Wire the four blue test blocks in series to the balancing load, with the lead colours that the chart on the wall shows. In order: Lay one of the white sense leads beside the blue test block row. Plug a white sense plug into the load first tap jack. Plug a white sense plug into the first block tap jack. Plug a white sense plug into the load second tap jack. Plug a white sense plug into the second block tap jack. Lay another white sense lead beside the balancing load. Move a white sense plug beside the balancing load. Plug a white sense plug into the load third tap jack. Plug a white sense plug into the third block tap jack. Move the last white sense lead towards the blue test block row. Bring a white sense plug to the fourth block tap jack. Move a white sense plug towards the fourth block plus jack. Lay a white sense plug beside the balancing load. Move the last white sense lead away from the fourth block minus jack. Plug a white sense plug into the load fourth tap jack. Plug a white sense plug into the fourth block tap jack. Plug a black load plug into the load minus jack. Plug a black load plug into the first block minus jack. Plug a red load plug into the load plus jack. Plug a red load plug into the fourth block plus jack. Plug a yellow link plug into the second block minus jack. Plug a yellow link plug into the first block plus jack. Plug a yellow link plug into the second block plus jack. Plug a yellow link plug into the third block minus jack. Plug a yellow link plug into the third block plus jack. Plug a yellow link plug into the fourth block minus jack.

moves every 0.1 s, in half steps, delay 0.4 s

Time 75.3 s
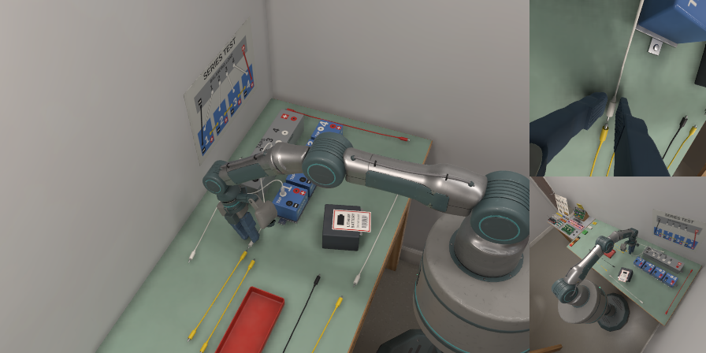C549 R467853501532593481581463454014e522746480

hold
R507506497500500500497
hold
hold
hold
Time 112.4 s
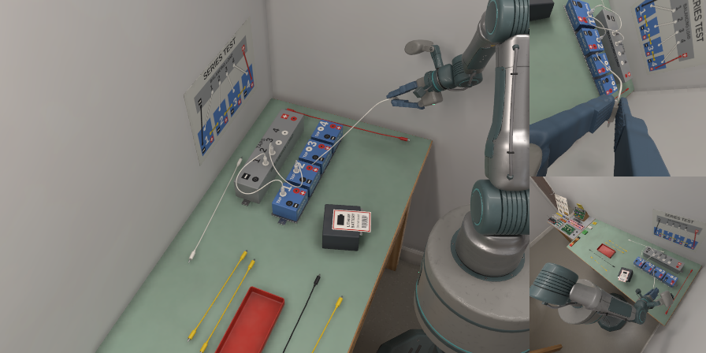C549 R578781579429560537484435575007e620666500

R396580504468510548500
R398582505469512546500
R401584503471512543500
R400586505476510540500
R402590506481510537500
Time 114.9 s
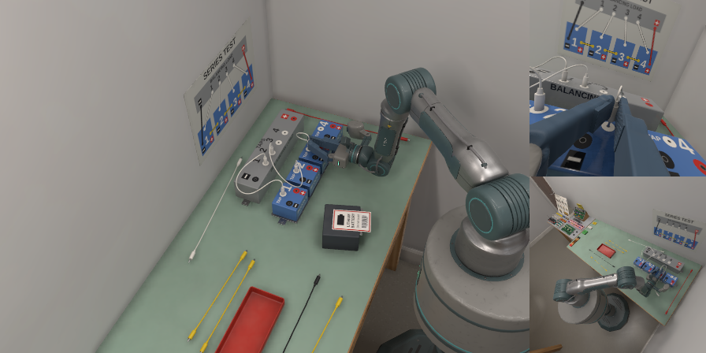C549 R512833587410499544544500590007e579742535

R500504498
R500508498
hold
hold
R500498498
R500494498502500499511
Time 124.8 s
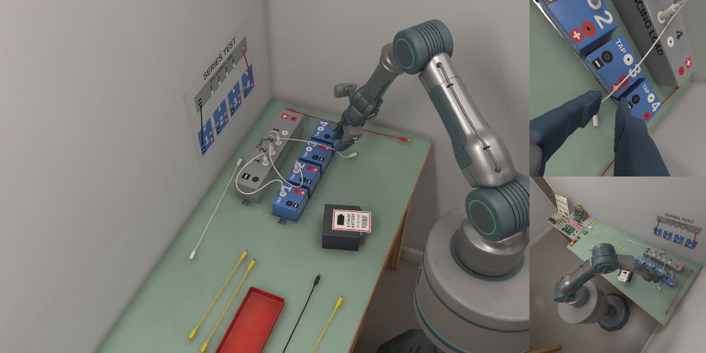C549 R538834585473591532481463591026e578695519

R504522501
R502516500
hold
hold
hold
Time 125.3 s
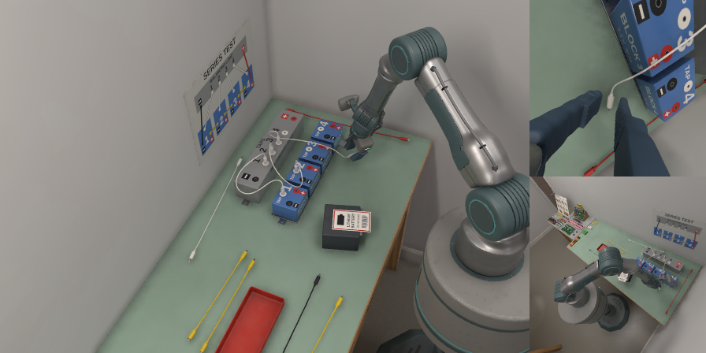C549 R549847587487592536469462587026e577703523

hold
R499504496502494500492
R497508495502490500500
R497510493500488500500
R497506493502492500500
R499504494502494500500
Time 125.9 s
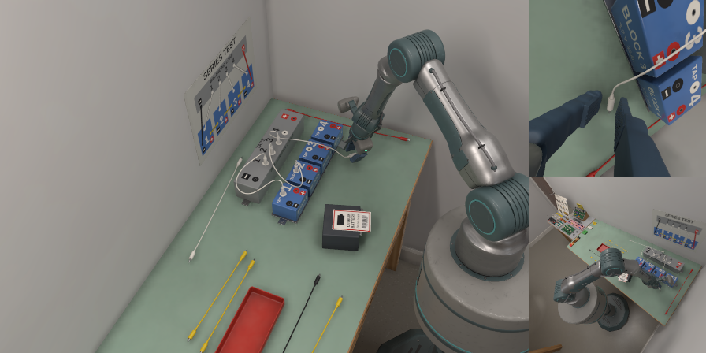C549 R549849587487592536469462587026e576705524

hold
R503500495501498502500
hold
hold
R503498495500500500500
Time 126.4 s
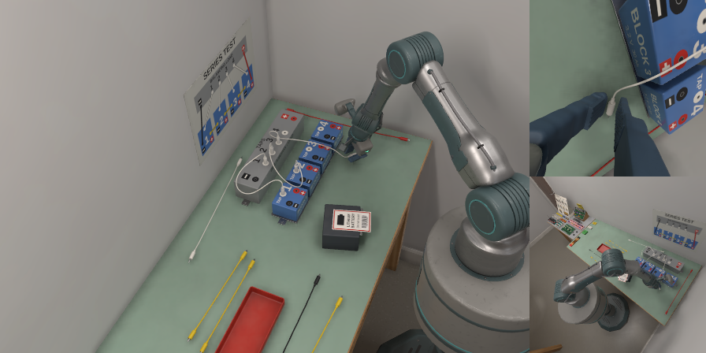C549 R548851587486593535462463585018e576707524

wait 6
R501502494
R501504494
hold
R501498496502498500500
hold
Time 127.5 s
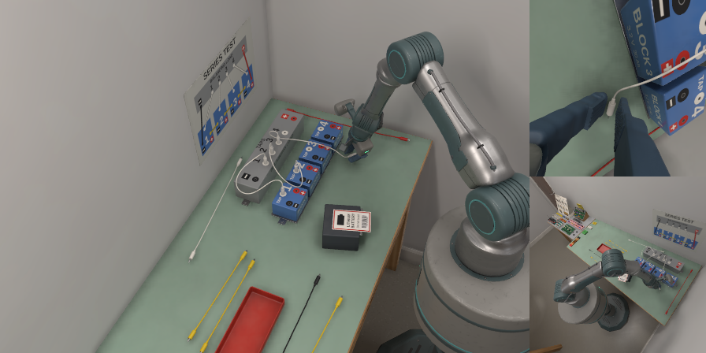C549 R548851587485593534461463584018e576707525

R503498495
hold
hold
hold
R503490495
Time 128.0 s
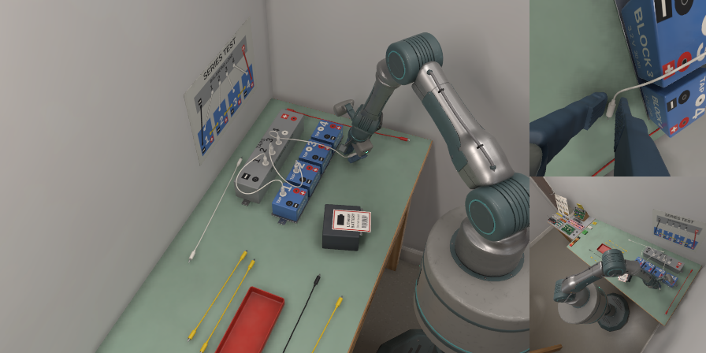C549 R548852587486593534461463584018e576708525

R503484495
R503482495
R503486495500500498500
R501492494500498500500
R501498494
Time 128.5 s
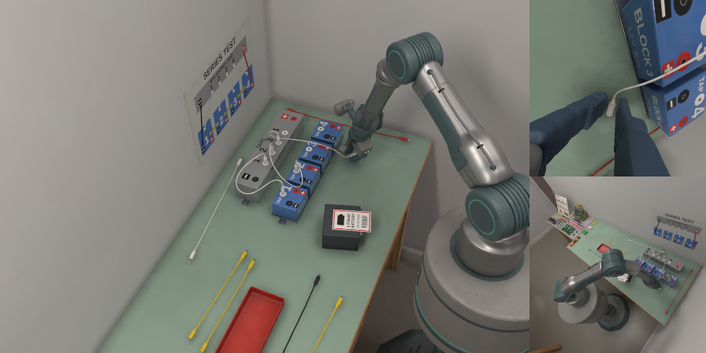C549 R548851587485593534461463584018e576708525

hold
R503500495
hold
hold
hold
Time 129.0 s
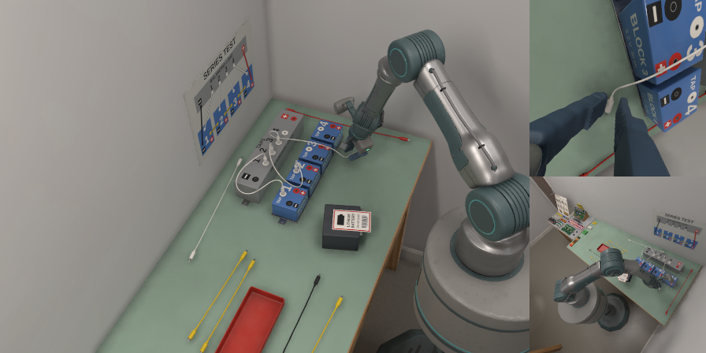C549 R548849587485593534460463584018e576705524

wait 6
R503504497
R501508496501500502500
R501512496501498502500
R501510496
R501512496503496505500
R500510498
R500512498e499514512
R497502505e494506515
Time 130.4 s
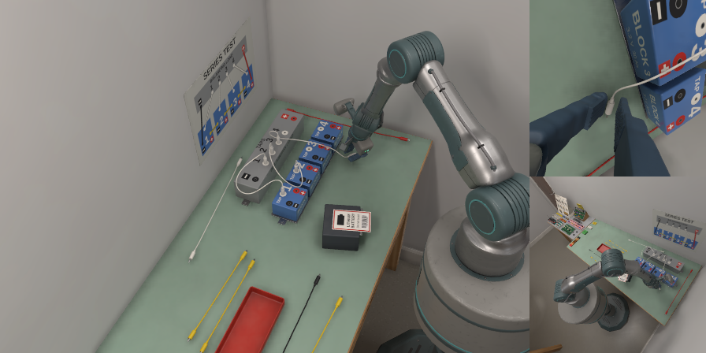C549 R548851587485593534460463584018e576707525

R492506515e491514519
R495532511
R496540507502500500495
R498532508
R500530500
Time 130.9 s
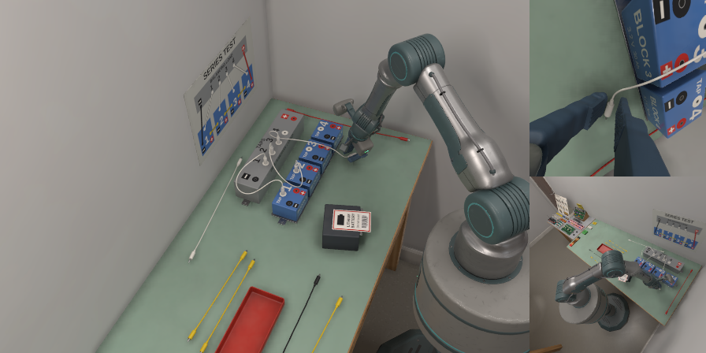C549 R547850588483593534459462583018e577707524

R500516498
R500510500500500500495
R500510500
hold
hold
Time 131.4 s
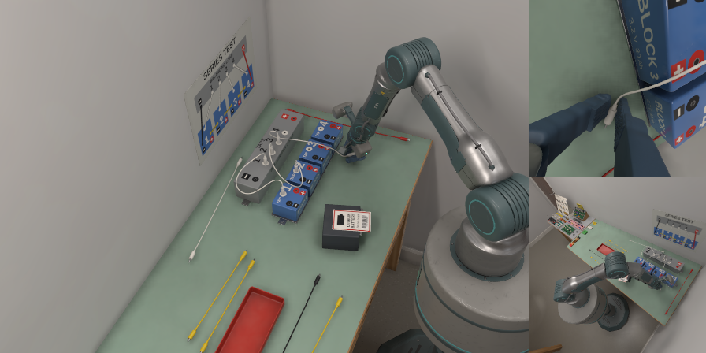C549 R547856589483592534459462583012e576713527

R498482500501500502500
R495454497505500505500
R486426497508508518500
R480418491506518534500
R474426490504526550500
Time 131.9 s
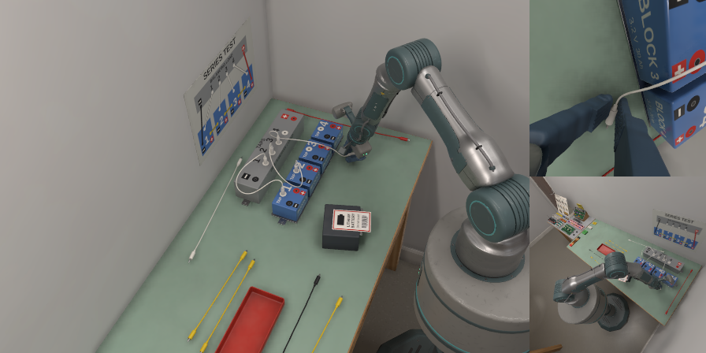C549 R547856590483592534459462583010e576713527

R469440491500530560500
R465448494497530565500
R460450495493526566500
R457454492490522568500
R455456491488520569500
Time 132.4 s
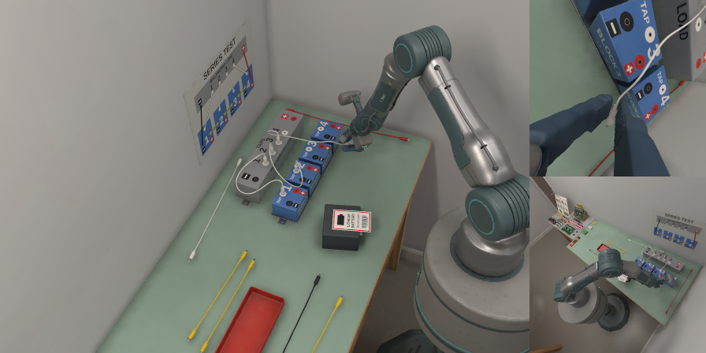C549 R543841589468585541478451584010e580701523

R453460491486516569500
R450464492484512568500
R448470492484506568500
R447474491484502566500
R444492493489498553500
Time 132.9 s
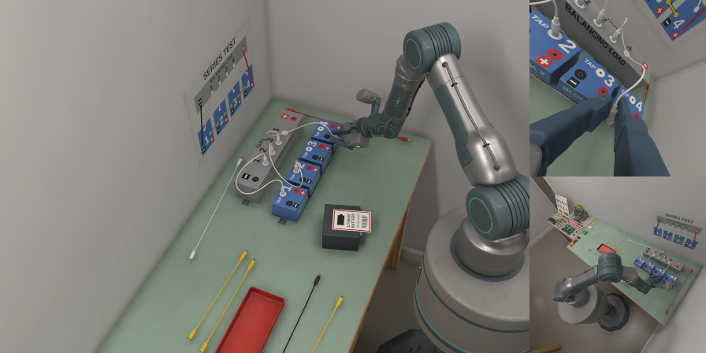C549 R532829588435559547527460587010e585702526

R442510494493494537500
R453526497497496520500
R471530499500498508500
R488522499
hold
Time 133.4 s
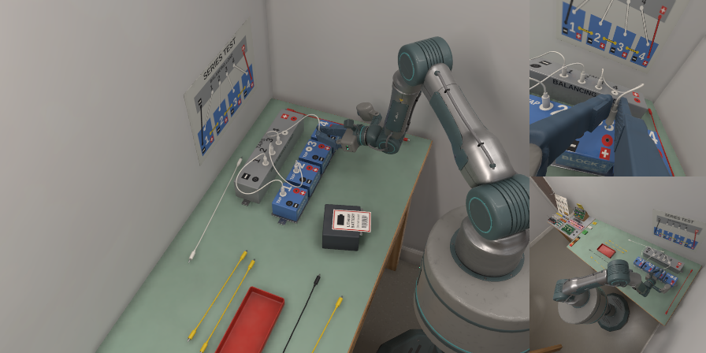C549 R519823587414523545545494589010e583717532

hold
hold
hold
hold
R498496500
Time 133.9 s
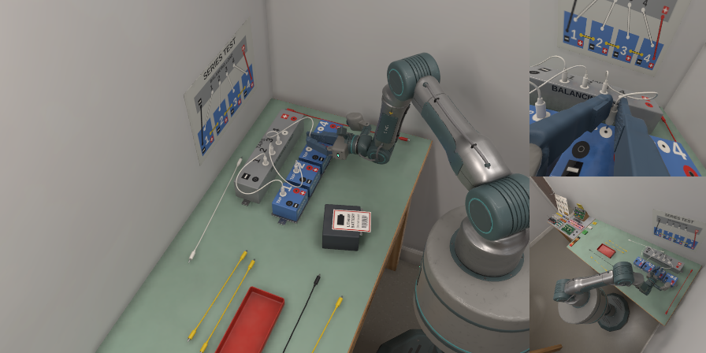C549 R512829587411515543543500590010e579729533

hold
hold
R500496498
hold
hold
R500502498
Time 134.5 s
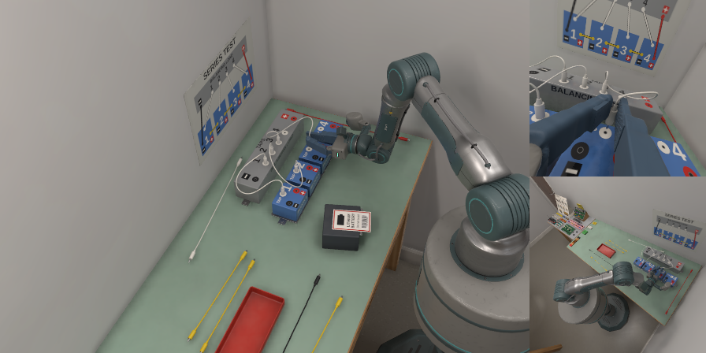C549 R511828587411515543543499590010e579728533

R500508498
R500514498
R500514498
R501508496
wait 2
R500502498
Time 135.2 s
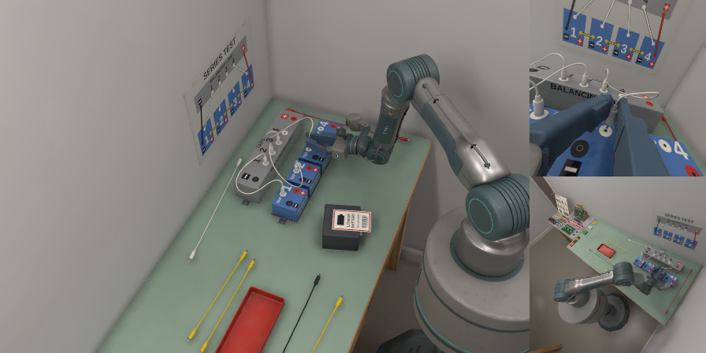C549 R511830588411515543543499590010e579730533

R500508498
hold
hold
R500496498
R500494498500500500510
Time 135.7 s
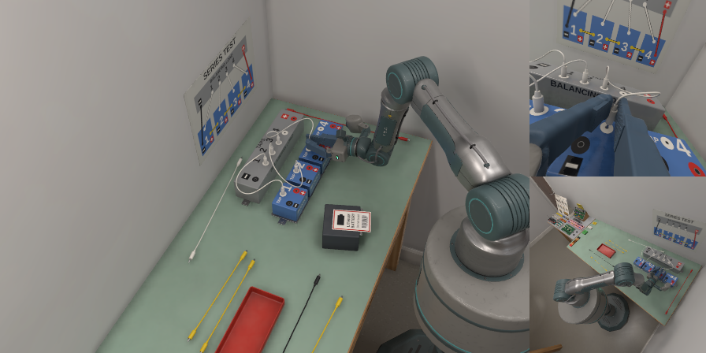C549 R511832588411515543543499590010e579732534

R500492498500500500508
hold
hold
R499498496500500498500
R496502501495500486500
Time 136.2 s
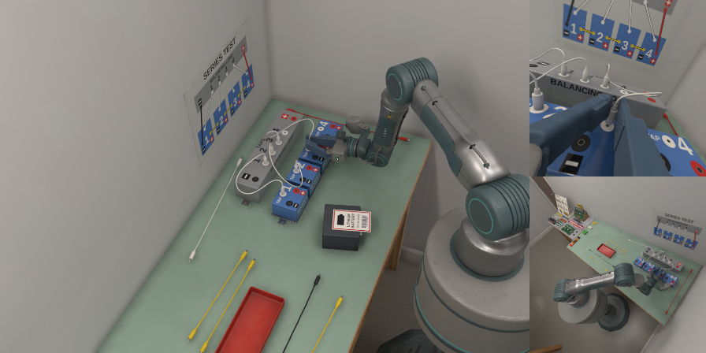C549 R511833588411515543543500590010e579733534

R491504502488500472500
R493500503484500465500
R499498498483500467500
R501498496491500479500
hold
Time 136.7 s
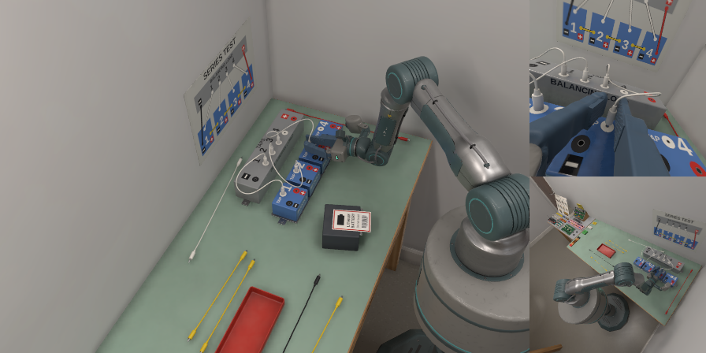C549 R511833588412519543543499590018e579731533

R499498496
hold
R501496496500500500482
hold
hold
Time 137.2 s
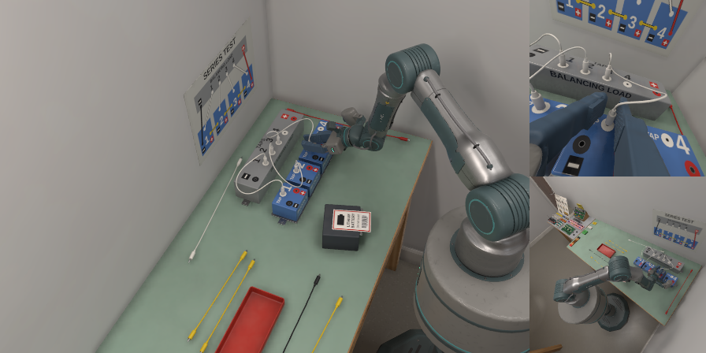C549 R510834588418541540543499590018e577719530

hold
hold
hold
hold
hold
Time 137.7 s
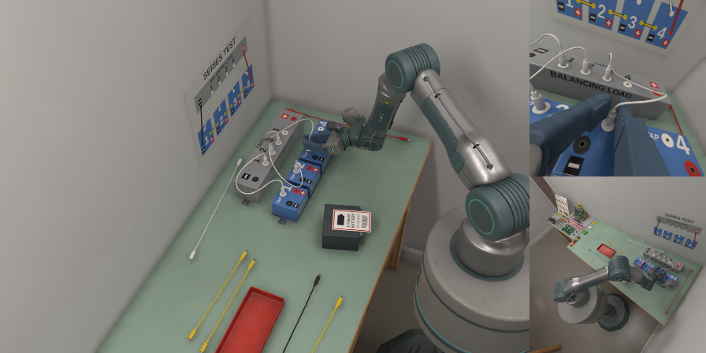C549 R510833588418541540543499590011e577719530

R500508498
R501518496
R500520498
R500520498
R500518498
R503518497
hold
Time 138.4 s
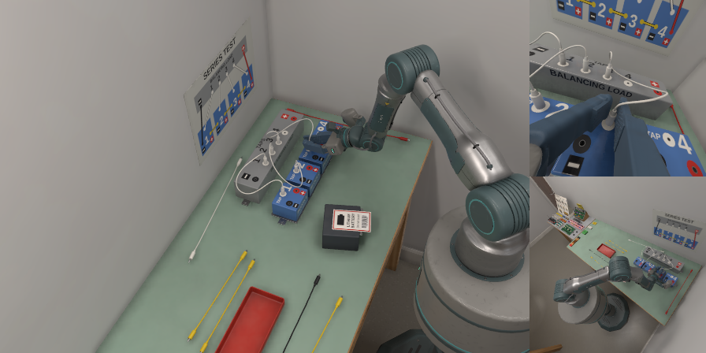C549 R510835588418541540543499590010e577721530

hold
hold
hold
R503510497
R503504497
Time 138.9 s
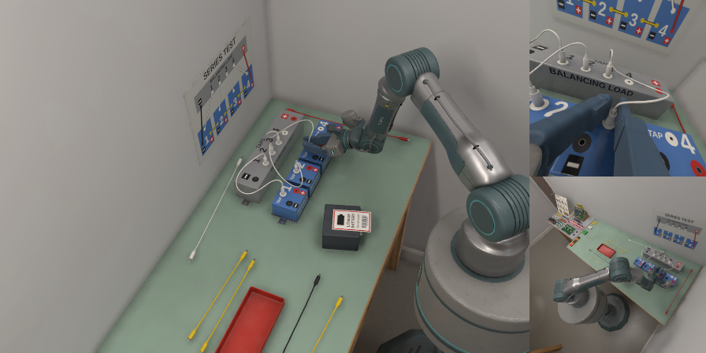C549 R510836588417540540543500590011e577723531

R503500497
R503496497
R503494497
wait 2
R503494497500500498512
hold
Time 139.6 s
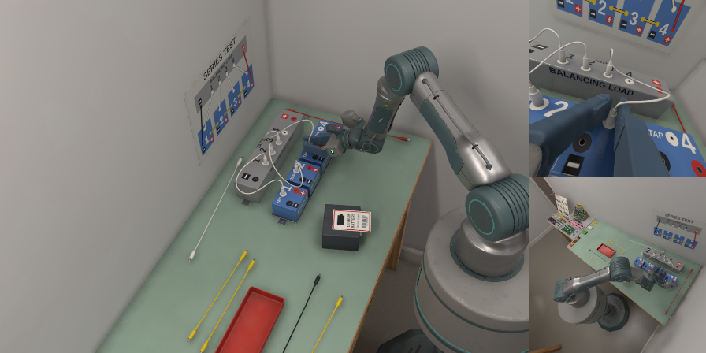C549 R510836588418541540543500590010e577722530

hold
hold
hold
R500498500
R507494497
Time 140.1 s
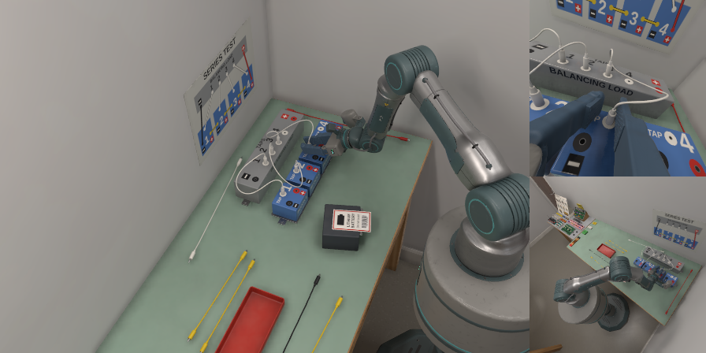C549 R510836588418542540543499590022e577721530

R518488494
R532478487
R541472481
R545462474
R541450467
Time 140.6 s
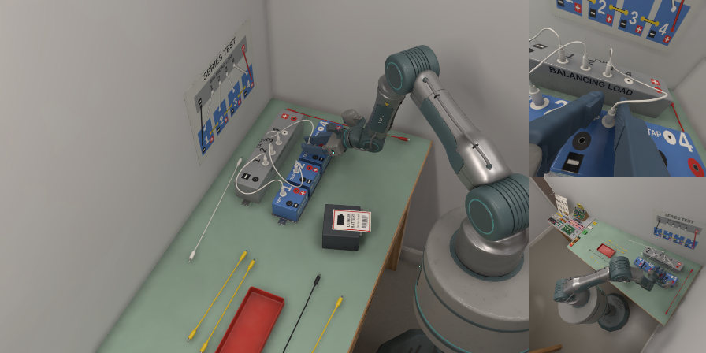C549 R511835588418542540543499590022e577721530

R513438456505490497478
R469432439516474492500
R434440431530456487500
R422460432541444485500
R424476439549438485500
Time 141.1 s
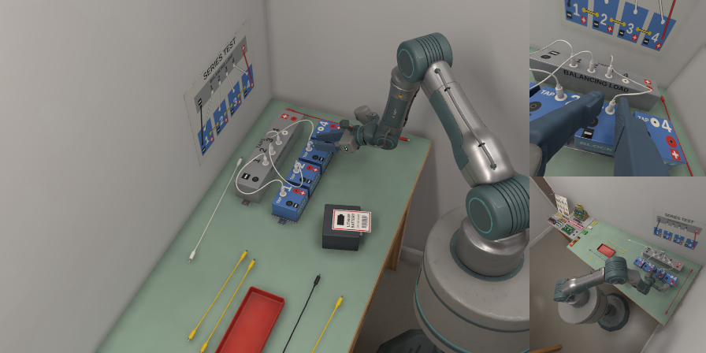C549 R521826582418542540543499590022e583711529

R432486447553438486500
R440488451555438486500
R444490452554438488500
R446490452554438490500
R446492452553440492500
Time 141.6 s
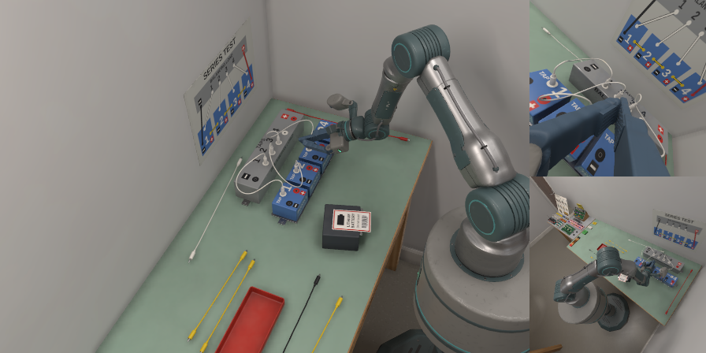C549 R504816566412544517500465594000e578701522

R447494455555440495500
R447494455554440496500
R449494457554440496500
R449494457554440498500
R451496457553440500500
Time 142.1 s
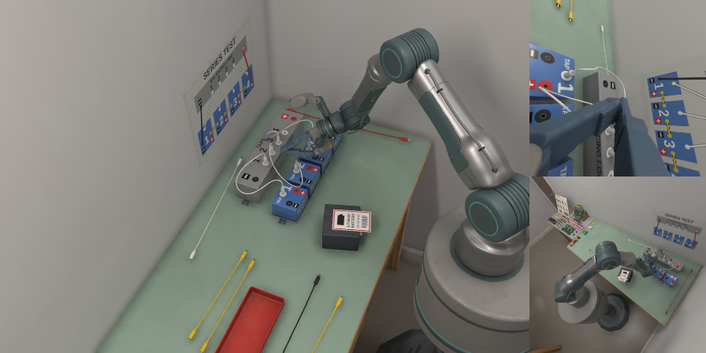C549 R489814555414551491453429552000e571700518

R451498457553438500500
R450496459553438502500
R450496459552438504500
R452498460552438504500
R452498460552438504500
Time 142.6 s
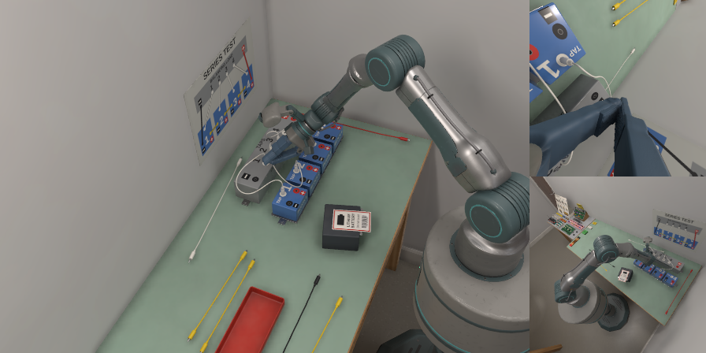C549 R476814544425562475441421483000e562701512

R452500460550438506500
R452500460550438506500
R452502462550436506500
R452502462550436506500
R452506462548436505500
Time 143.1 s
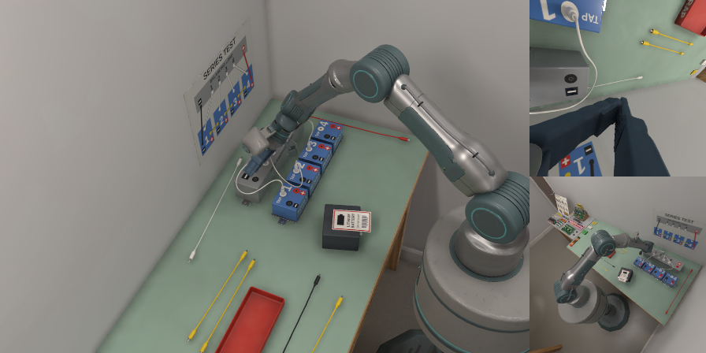C549 R463814534440574469471444422000e552702505

R451508464548434505500
R451508466546434505500
R451510464546434505500
R451514464546434505500
R453516464546434505500
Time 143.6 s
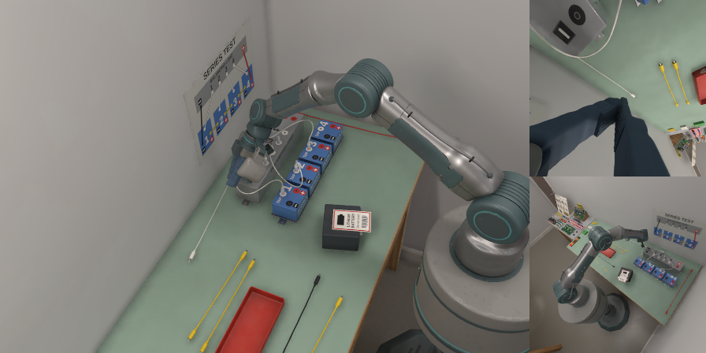C549 R450815525453584474526485405000e543705496

R453524466545434502500
R451532466545432502500
R447548463543434502500
R441566461541436501500
R443578464534448502500
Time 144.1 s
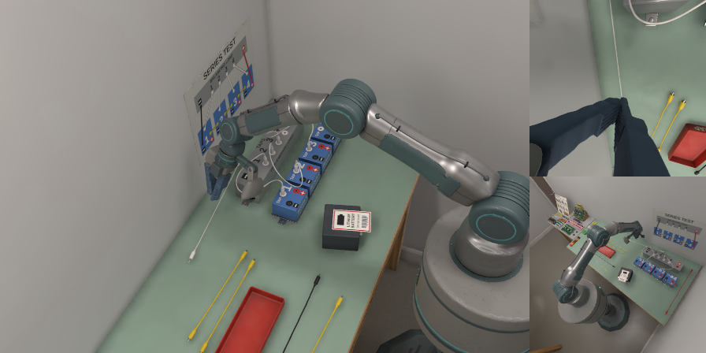C549 R436820516463592485576521439000e533711487

R453582472522468503500
R469572482511486505500
R483558492
R492536498
R500514500
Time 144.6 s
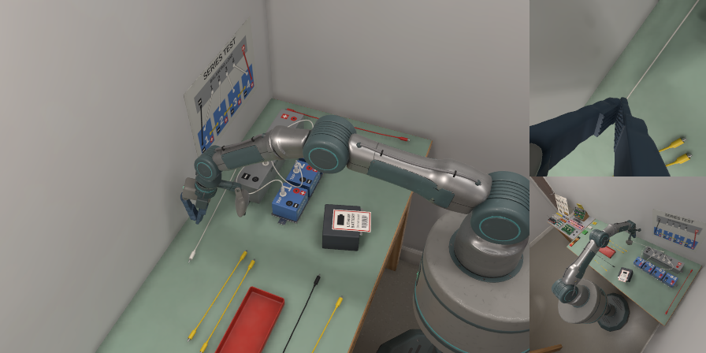C549 R421836507467594499594533497000e523729477

R504500499500500502500
hold
hold
hold
hold
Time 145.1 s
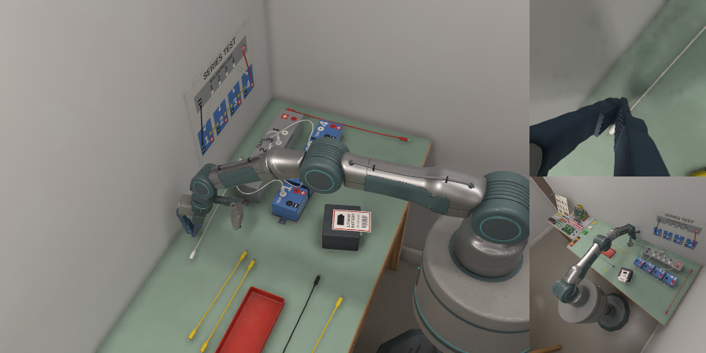C549 R417847505465594501594535501000e520744475

hold
R506496501
hold
R506494501
hold
R504496501
hold
R502512500
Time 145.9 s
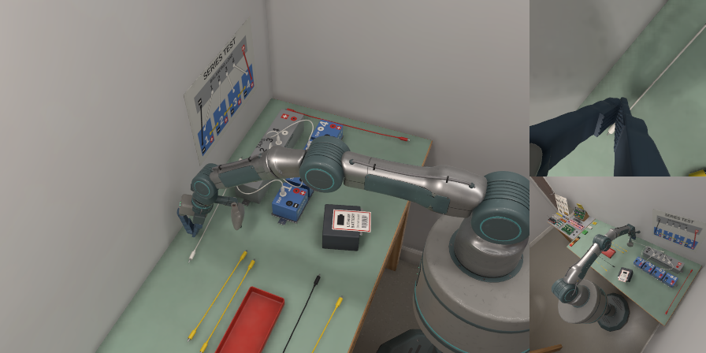C549 R417847505465594500594535501000e520744475

R500526500
R498534500
R498528500
R500522498
R502516499
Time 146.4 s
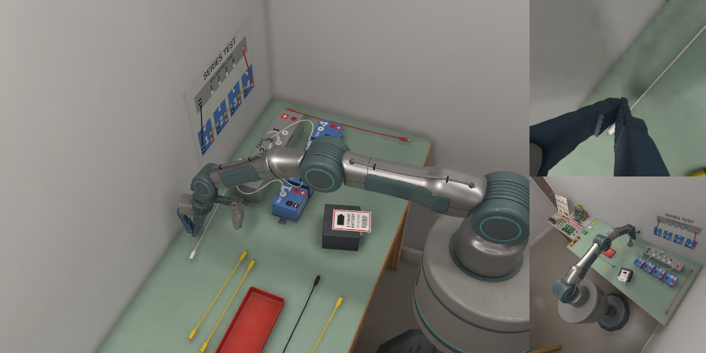C549 R417847505465594501594535501000e520745475

hold
R504502501
hold
hold
R504500501
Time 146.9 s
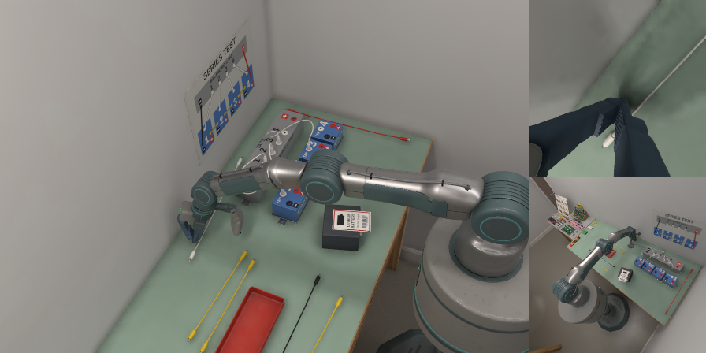C549 R416855505465594500594535501000e520755475

R506500499
R513500499
R523500499
R531500499
R537500501
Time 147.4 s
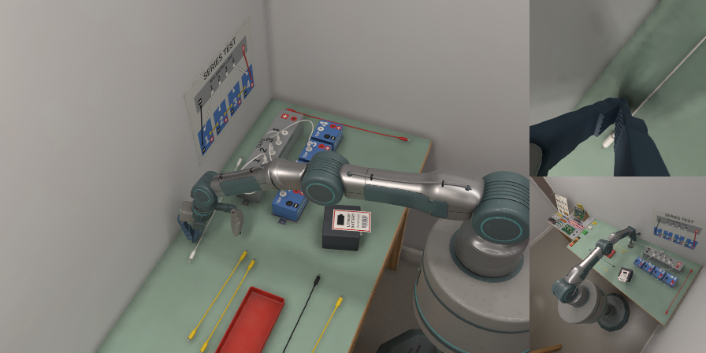C549 R416855505465594500594535501000e520756475

R549500501
R566500501
R576500502
R576500500
R574500499
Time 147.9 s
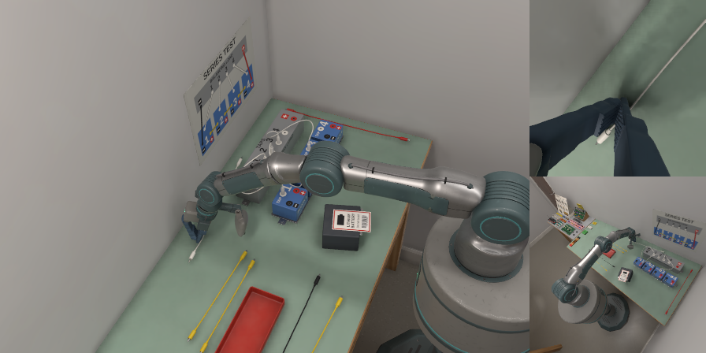C549 R420855505464593501593536501000e520747475

R572500501
R574500501
R572500501
R572500501
R572500501
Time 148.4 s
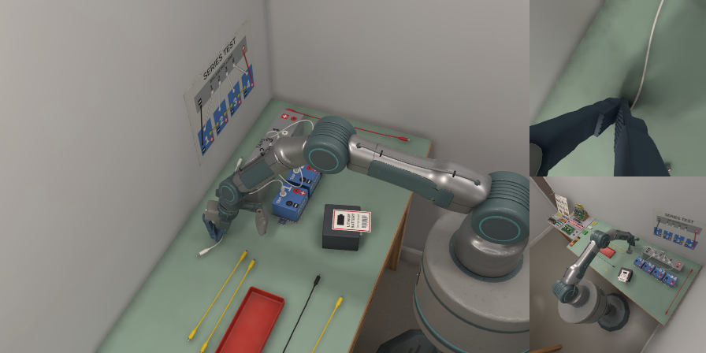C549 R436855505464593501593536501000e523729478

R574500501
R568500500
R541496500
R512490501
R498480500
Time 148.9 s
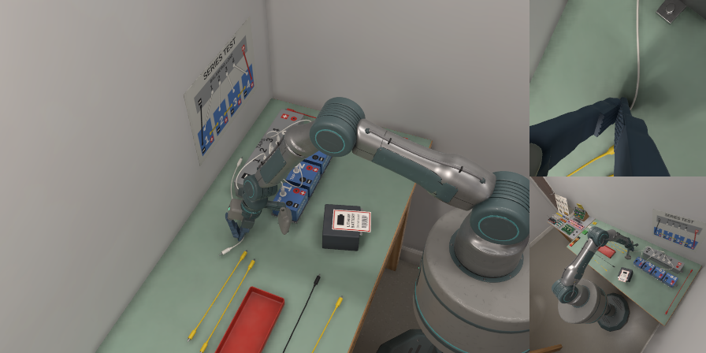C549 R454855506464593501593535501000e527718481

R499468498498500500500
R503454497494506499500
R503450497488514499500
R499456494475528494500
R497470493460540488526
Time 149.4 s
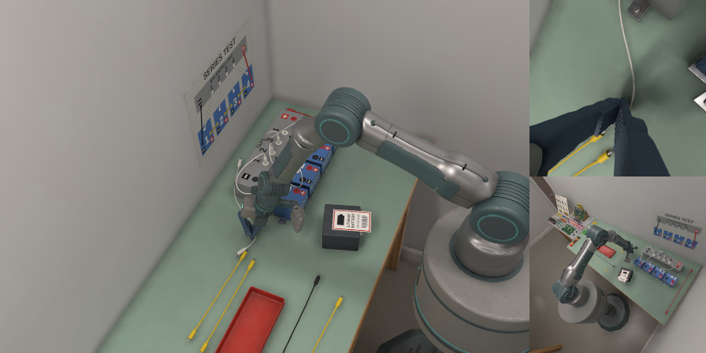C549 R462854506465594500594535501000e530713483

R496478493453550481500
R494480492455554475500
R492480492458554467500
R492480492464554463500
R490482491471554456500
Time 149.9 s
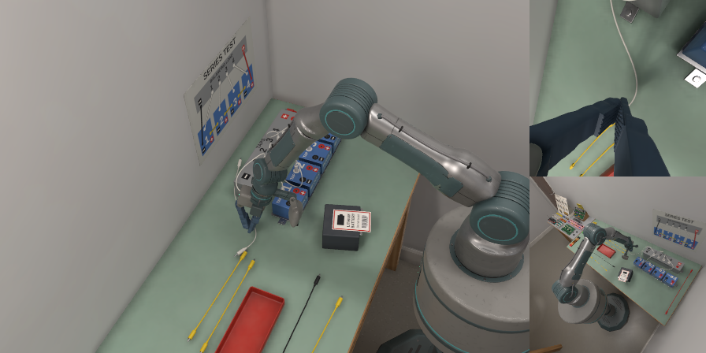C549 R461844505468594490593529478000e533708484

R490486491479552452500
R490494489487550450500
R493502486495546452500
R496514483501536461500
R500526482505526470500
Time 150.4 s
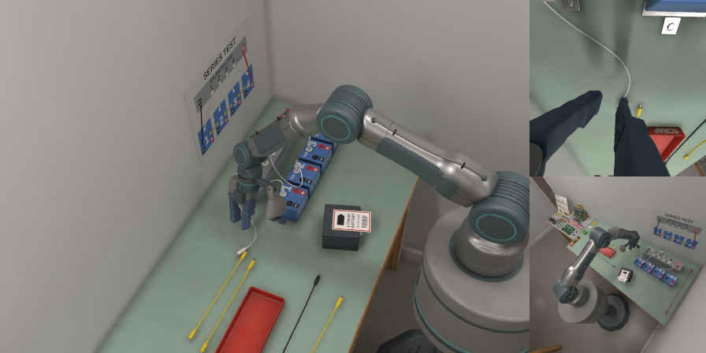C549 R459839503487594469573488432026e531717487

R505534481504514484500
R505536481
R505522489
hold
hold
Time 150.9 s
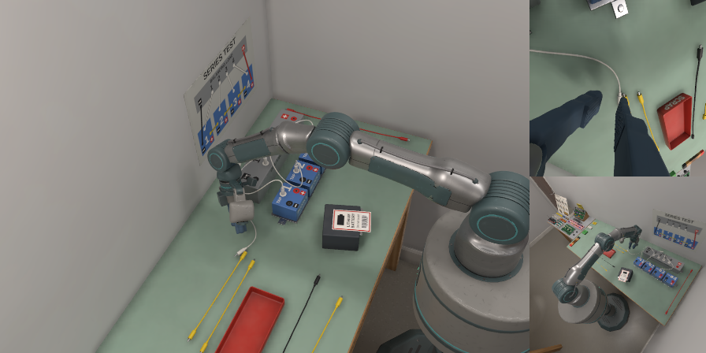C549 R457842500511593465534464413026e525736485

hold
R505490495498488500500
R505486489498476500500
R504490482500468500500
R507502481502464500500
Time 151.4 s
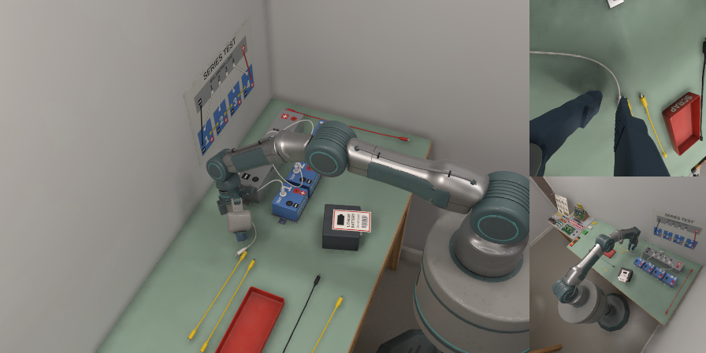C549 R457847497512593466532464412026e524740483

R506512483500466500500
R506520485500472500500
R504514491500482500500
hold
hold
